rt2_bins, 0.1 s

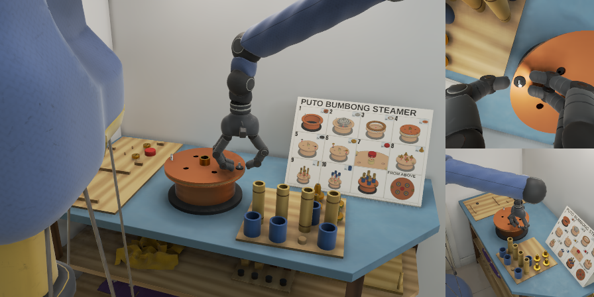R 563 -388 115, 0 -1 -100, -10 100 -1, 33, tips 0 -29 159, 15 26 160, -15 26 160. Base. Camera -616 -450 696, 91 9 -40, 10 -100 0

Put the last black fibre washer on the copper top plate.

0 128 128 128 128 128 128 199 128 129 128 128 128 128 128 128 128 128 128 128
